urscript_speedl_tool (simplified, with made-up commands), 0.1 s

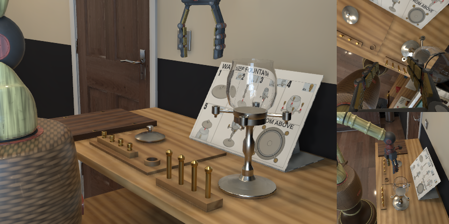R 84 102 1135, 1 100 0, 91 -1 -41, 80. Camera 446, 0 23 97, 100 0 0

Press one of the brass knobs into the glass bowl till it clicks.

speedl(in_tool([0.024, -0.162, 0.171, 0.02, 0.00, -0.07]), a=5)
rq_move(177)
